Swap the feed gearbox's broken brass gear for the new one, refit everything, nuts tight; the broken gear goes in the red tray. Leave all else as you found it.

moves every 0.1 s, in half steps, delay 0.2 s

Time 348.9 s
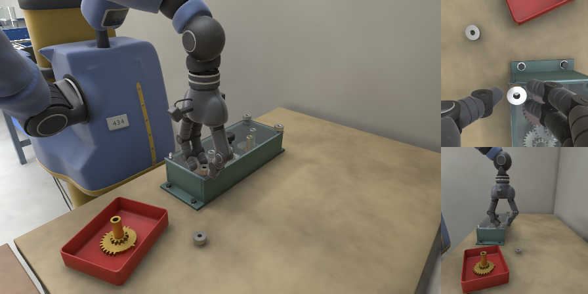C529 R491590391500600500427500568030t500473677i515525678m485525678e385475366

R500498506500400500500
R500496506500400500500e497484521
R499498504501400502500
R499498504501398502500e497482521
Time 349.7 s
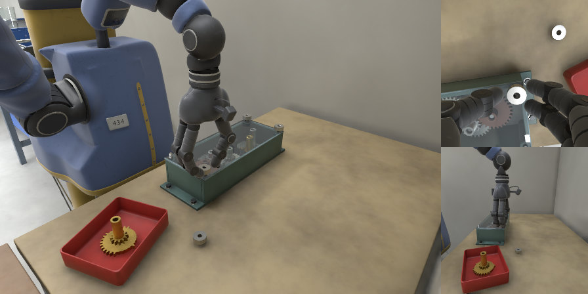C529 R491589392500600500419500442030t500473677i515525678m485525678e384467375

R497498503500400500500t500505500i500495500m500495500e496486524
R498500501500398500500
R499498502500408500500t500505500m500495500
R499498504500446500500t500505500i500495500m500495500e501494512
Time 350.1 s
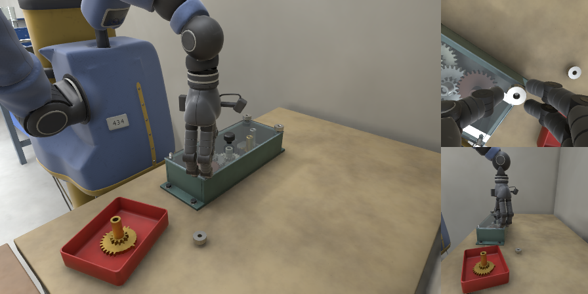C529 R490590392500600500489500401025t500476677i515523678m485523678e383463381

R499498502t500501500i500495500m500499500
Rt500503499i500498499m500498499
Rt500507497i500496498m500494498
R501498504500512500500t500509497i500495498e503512479
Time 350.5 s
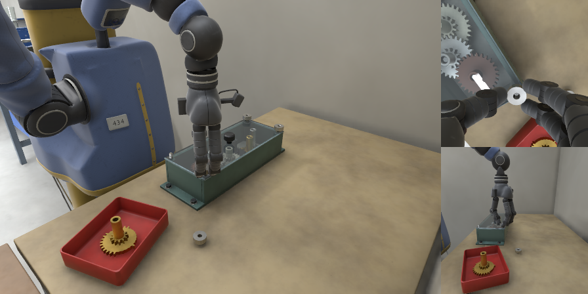C529 R490590393500600500522500403019t500478677i515520679m485520678e383461385

R503498503500548500500t500509497i500494498m500493498e506546428
R503498503500582500500e512580387
R502498501500598500500t500508497i500493498m500491497e512572404
R502498501500600500500t500510496i500492497
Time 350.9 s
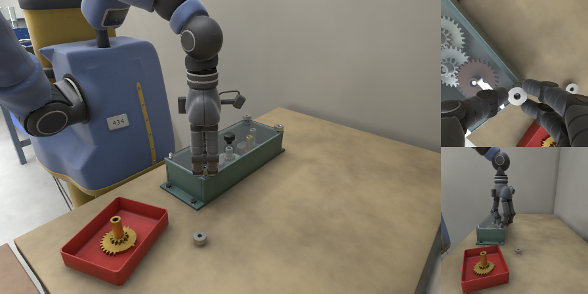C529 R490590393500600500500500400017t500480676i515520678m485520678e383465379

R503498503498600501500t500512495m500491497
R503498503498600501500e509520479
R502498501498600501500t500511496i500492497
R502498499500600500500e503518481
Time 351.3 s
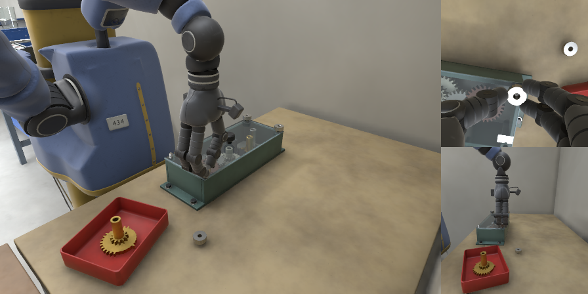C529 R490590392500600500442500419017t500480676i515519678m485519678e385475365

R500496500499600498500
R500496500498600499500
R500498500498598501500e505518480
R501498502500596500500e503512487
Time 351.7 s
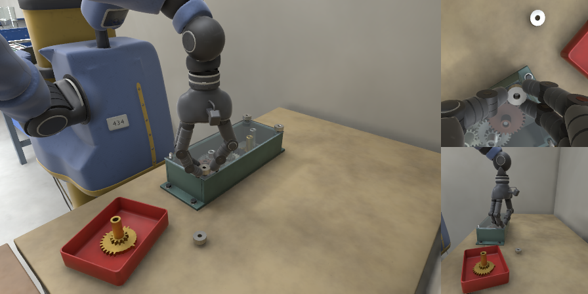C529 R491590392500600500401500487017t500480676i515519678m485519678e386479361

R501496502500594500500e499502496
R498498501500592500500
R499498502498594501500e501512487
R499498502498598501500
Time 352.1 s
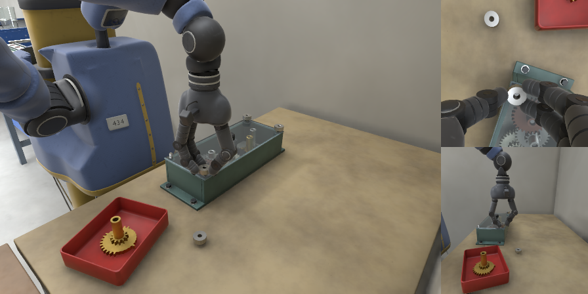C529 R491590391500600500415500553017t500480676i515519678m485519678e387481359

R499498502498600501500e502516485
R499498502499600498500
R499496502499598498500e500516484
R497498503500598500500
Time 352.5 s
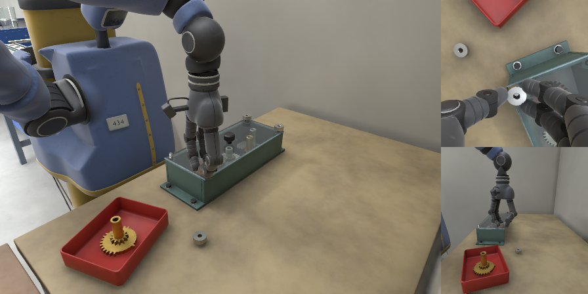C529 R490590391500600500470500596017t500480676i515519677m485519678e387483357

R499498504498600501500e505516486
R499498504498600501500
R497498505500598500500e503516487
R499498504500598500500
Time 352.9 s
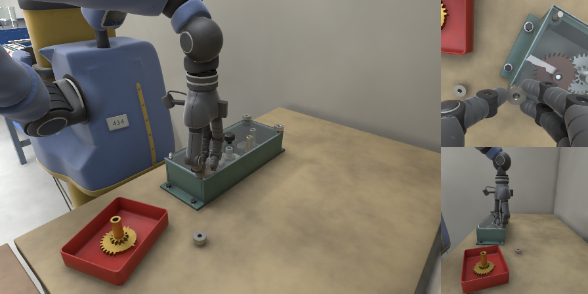C529 R490590391500600500541500591017t500480676i515519677m485518678e387487353

R499498504500598500500e502514485
R499498504500600500500
R500498506498600501500e503516487
R500498506498598501500
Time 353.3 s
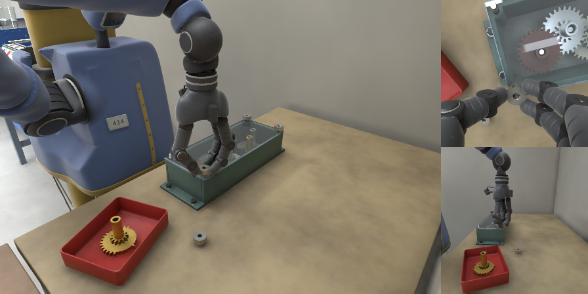C529 R489590391500600500590500543017t500480676i515519677m485518678e388489351

R500496506498594501500e499504496
R500498506499588498500t500509497i500494499m500493498e491482513
R499498504499556498500t500504499i500498499m500497499e487474520
R499498504500516500500t500499500i500501500m500501500e489476520
